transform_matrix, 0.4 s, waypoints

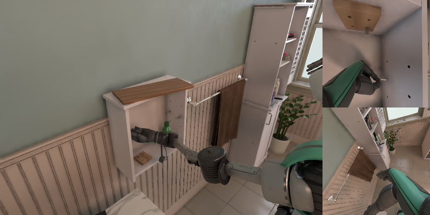R 245 -481 431, 74 36 -57, 12 -90 -41, 96, tips 15 -12 123, 21 106 124, 4 106 125, -13 107 122, -28 104 102. L 744 271 170, 39 74 56, -82 -1 57, 0, tips 16 -44 123, 16 -55 126, 6 -44 68, -10 -41 60, -21 -40 55. Camera 46 685 704, 66 -60 -45, -68 -73 -2
right matrix: 0.662 0.115 0.741 0.245 -0.242 -0.903 0.356 -0.481 0.710 -0.415 -0.570 0.431; gripper: 0.096; thumb: 0.015 -0.012 0.123; index: 0.021 0.106 0.124; middle: 0.004 0.106 0.125; ring: -0.013 0.107 0.122; little: -0.028 0.104 0.102
left matrix: -0.426 -0.818 0.386 0.744 0.677 -0.005 0.736 0.271 -0.601 0.575 0.556 0.170; gripper: 0.000; thumb: 0.016 -0.044 0.123; index: 0.016 -0.055 0.126; middle: 0.006 -0.044 0.068; ring: -0.010 -0.041 0.060; little: -0.021 -0.040 0.055

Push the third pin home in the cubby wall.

right matrix: 0.662 0.116 0.740 0.245 -0.241 -0.903 0.357 -0.481 0.710 -0.415 -0.570 0.431
left matrix: -0.428 -0.818 0.385 0.746 0.676 -0.007 0.737 0.282 -0.600 0.575 0.556 0.168; thumb: 0.016 -0.046 0.123; index: 0.017 -0.051 0.125; little: -0.022 -0.040 0.054
